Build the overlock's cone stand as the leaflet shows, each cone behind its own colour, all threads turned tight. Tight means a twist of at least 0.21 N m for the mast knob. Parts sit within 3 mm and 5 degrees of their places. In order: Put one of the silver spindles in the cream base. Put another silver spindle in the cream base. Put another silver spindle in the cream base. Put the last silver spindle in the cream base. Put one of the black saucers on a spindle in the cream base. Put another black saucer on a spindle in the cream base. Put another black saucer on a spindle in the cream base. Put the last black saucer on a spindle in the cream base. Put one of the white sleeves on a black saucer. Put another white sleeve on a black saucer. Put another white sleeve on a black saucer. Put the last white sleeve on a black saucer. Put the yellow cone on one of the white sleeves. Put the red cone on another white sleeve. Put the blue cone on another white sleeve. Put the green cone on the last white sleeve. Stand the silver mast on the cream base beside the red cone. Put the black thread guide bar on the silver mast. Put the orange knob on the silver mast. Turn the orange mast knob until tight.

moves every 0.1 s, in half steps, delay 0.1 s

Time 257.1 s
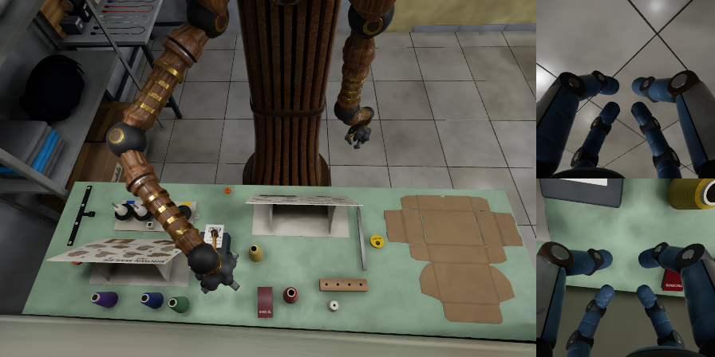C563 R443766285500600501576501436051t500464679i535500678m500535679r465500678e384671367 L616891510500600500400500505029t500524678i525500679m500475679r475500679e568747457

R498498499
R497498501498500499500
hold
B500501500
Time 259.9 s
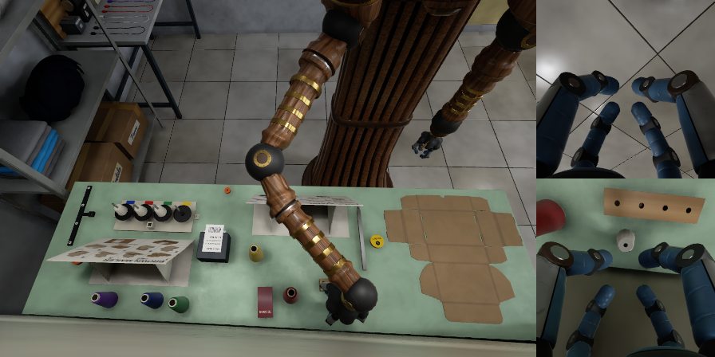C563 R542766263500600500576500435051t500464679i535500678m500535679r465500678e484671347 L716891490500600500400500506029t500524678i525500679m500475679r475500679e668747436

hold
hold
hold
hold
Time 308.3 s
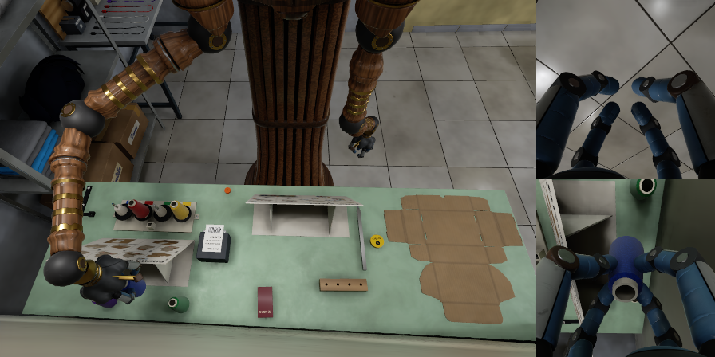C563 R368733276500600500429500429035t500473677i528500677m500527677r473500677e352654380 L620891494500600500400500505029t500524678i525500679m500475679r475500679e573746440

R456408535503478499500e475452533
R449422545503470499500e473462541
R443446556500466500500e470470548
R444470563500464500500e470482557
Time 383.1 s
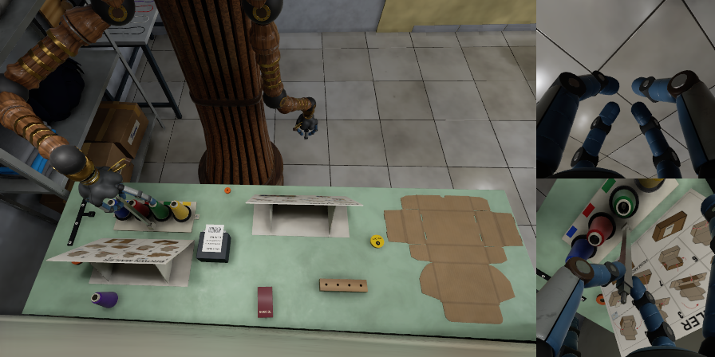C563 R351733346500600500495500400007t500486678i616500677m500513678r379500675e274665416 L538891531500600500400500505029t500524678i525500679m500475679r475500679e490746477

hold
R502498501
R502500501
R500502500
R500502500
R500502500
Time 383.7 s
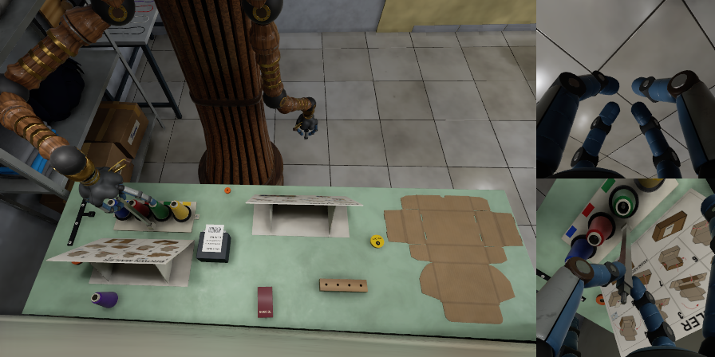C563 R351733345500600500495500400007t500486678i616500677m500513678r379500675e275665416 L538891531500600500400500505029t500524678i525500679m500475679r475500679e490746477

hold
hold
R501498503
hold
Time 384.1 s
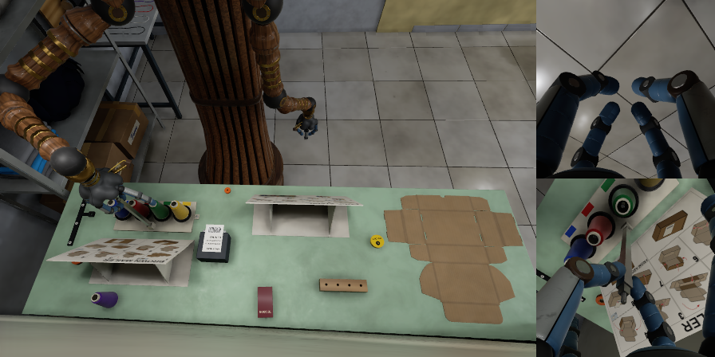C563 R351734345500600500495500400007t500486678i616500677m500513678r379500675e275665416 L538891531500600500400500505029t500524678i525500679m500475679r475500679e490746477

hold
hold
hold
hold
hold
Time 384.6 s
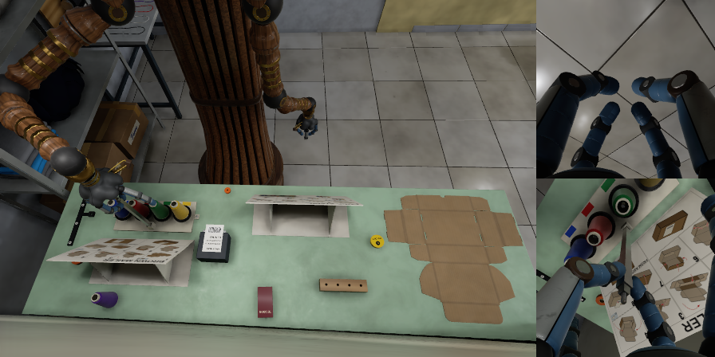C563 R351734345500600500495500400007t500486678i616500677m500513678r379500675e275665416 L538891531500600500400500505029t500524678i525500679m500475679r475500679e490746477

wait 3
R503502503e502494496
R503506503
R502506501
R502506501
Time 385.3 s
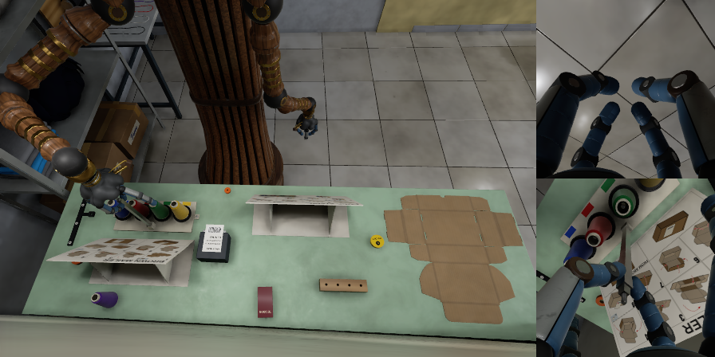C563 R351735345500600500495500400007t500487678i616500677m500513678r379500675e275665416 L538891531500600500400500505029t500524678i525500679m500475679r475500679e491746477

hold
R501506503
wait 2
R501504503
R501500503
R501496503
R501492503
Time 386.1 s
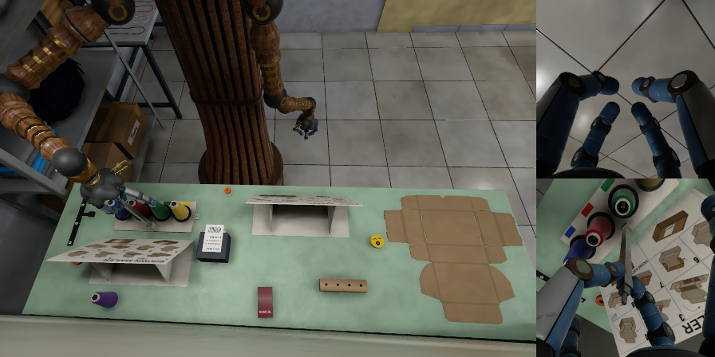C563 R351735345500600500495500400007t500487678i616500677m500513678r379500675e275665416 L538891531500600500400500505029t500524678i525500679m500475679r475500679e491746477

R501488503
R501488503
hold
hold
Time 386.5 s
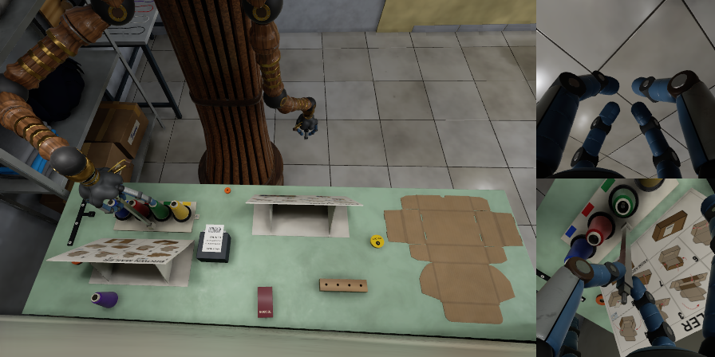C563 R351733345500600500495500400007t500487678i616500677m500513678r379500675e274664416 L538891531500600500400500505029t500524678i525500679m500475679r475500679e491746477

R502498501
hold
hold
hold
hold
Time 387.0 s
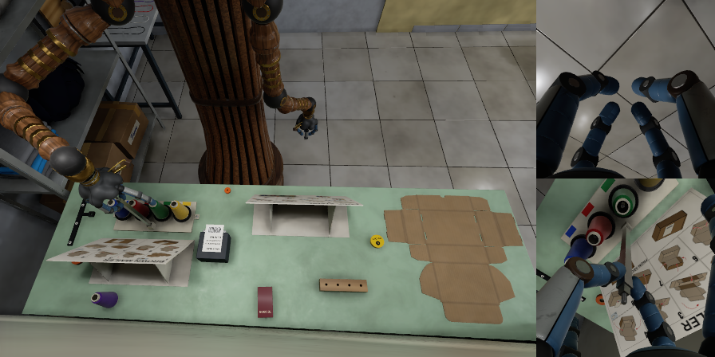C563 R351733345500600500495500400007t500487678i616500677m500513678r379500675e274664415 L538891531500600500400500505029t500524678i525500679m500475679r475500679e491746477

hold
hold
R502500501
R500502500
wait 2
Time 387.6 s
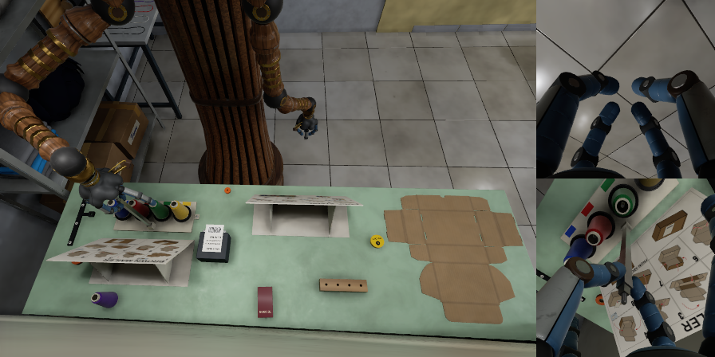C563 R351734345500600500495500400007t500487678i616500677m500513678r379500675e275665415 L538891531500600500400500505029t500524678i525500679m500475679r475500679e491746477

hold
hold
Rm502468476
hold
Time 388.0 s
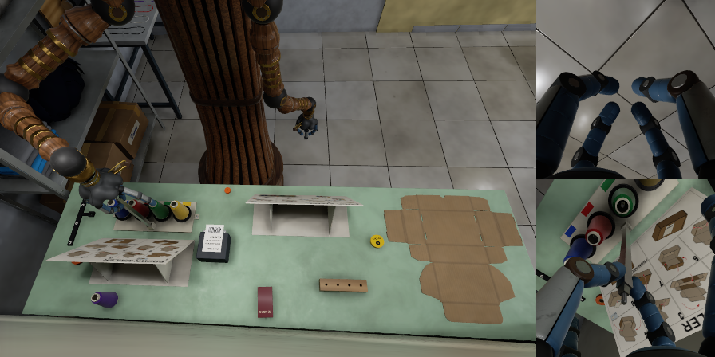C563 R351734345500600500495500400007t500487678i616500677m500513678r379500675e275665415 L538891531500600500400500505029t500524678i525500679m500475679r475500679e491746477

R501502503
R501508503
R502508501
R502506501
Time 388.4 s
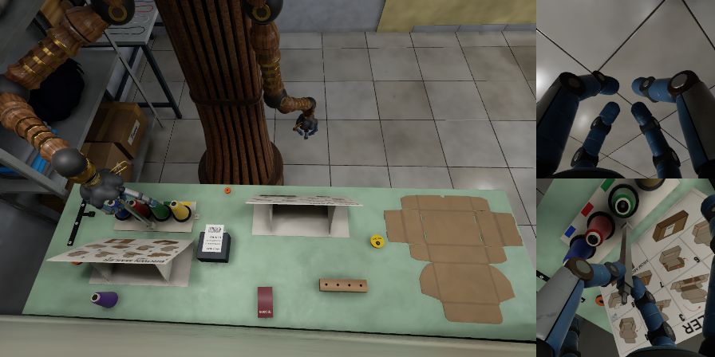C563 R351736345500600500495500400007t500487678i616500677m500513678r379500675e275665416 L538891531500600500400500505029t500524678i525500679m500475679r475500679e491746477

hold
hold
hold
R503504499
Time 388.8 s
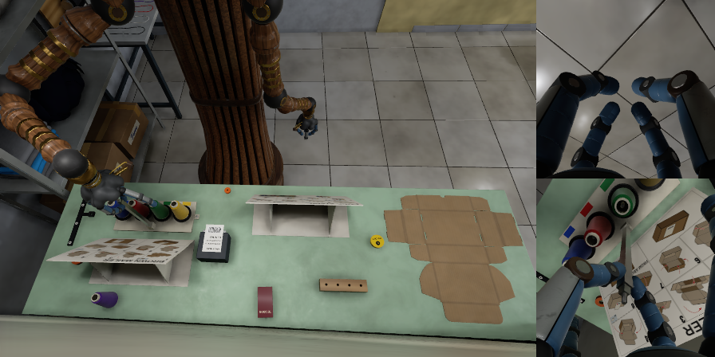C563 R351736345500600500495500400007t500487678i616500677m500513678r379500675e275666416 L538891531500600500400500505029t500524678i525500679m500475679r475500679e491746477

R502514496
R501520498
R502520501
R501518503
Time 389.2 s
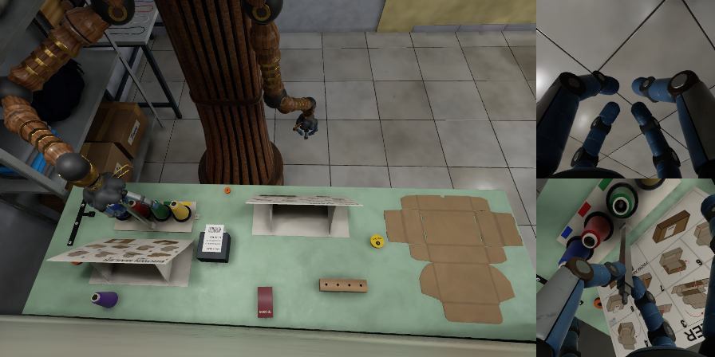C563 R351740344500600500495500400007t500487678i616500677m500513678r379500675e276668416 L538891531500600500400500505029t500524678i525500679m500475679r475500679e491746477

R501514503t500522485m500468476
R501506503
R502500501
hold
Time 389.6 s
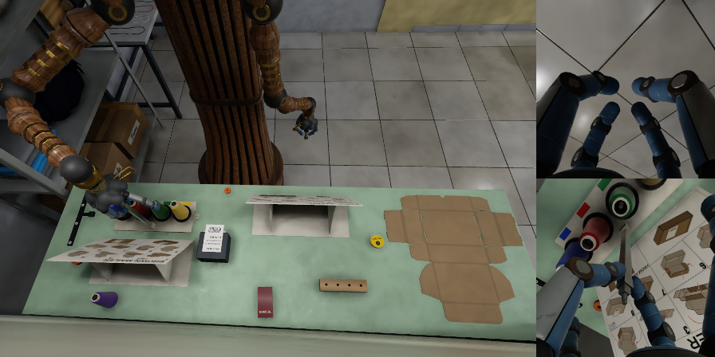C563 R351743344500600500495500400007t500487678i616500677m500513678r379500675e276670416 L538891531500600500400500505029t500524678i525500679m500475679r475500679e491746477

hold
Rt500517489m500475483
R501498503t500506497m500491495
Rt500499500m500501500e499494497
Rt500499500m500501500
Rt500498499m500501499
